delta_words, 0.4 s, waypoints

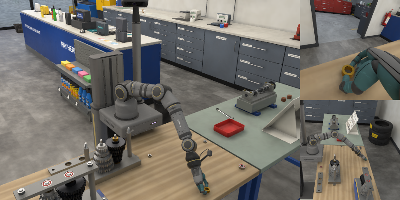R 256 909 1012, 50 85 -17, -31 0 -95, 12, tips 14 21 91, 15 55 92, 5 37 59. Base. Camera 1733, 0 41 91, 100 0 0

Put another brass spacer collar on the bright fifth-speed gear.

R left 46 up 45 near 5 cw 2 close 12t501506498i501493497m500500497 B500500500
